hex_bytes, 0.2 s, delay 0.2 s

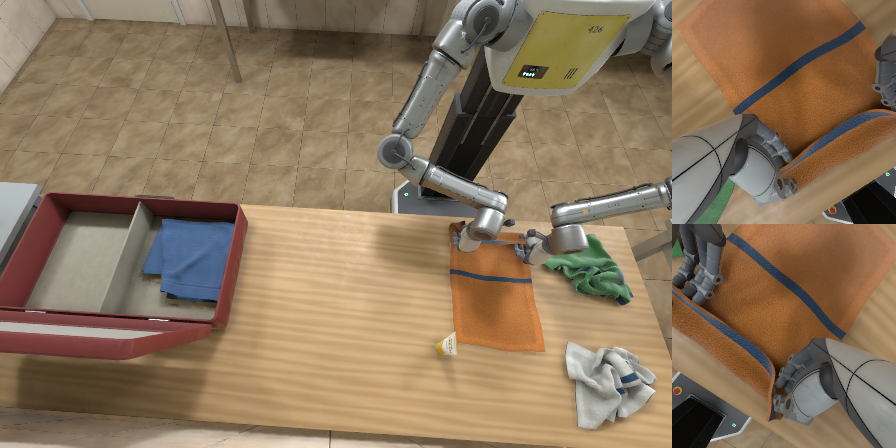R 466 1075 522, 5 64 76, -4 77 -64, 10, tips 17 41 132, 25 67 134, 6 68 135, -11 66 132. L 658 1075 479, 5 64 76, 4 -76 64, 22, tips 15 -31 134, 25 -70 135, 7 -70 135, -11 -70 131. Base. Camera 1117, 1 89 45, 100 -1 0

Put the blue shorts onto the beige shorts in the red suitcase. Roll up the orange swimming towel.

7FD7FC7EF800800800D1A7F07AD81280081C80380081B80B80084E8008038027E8800800800C8E800800800800800800800800800800800800800800800
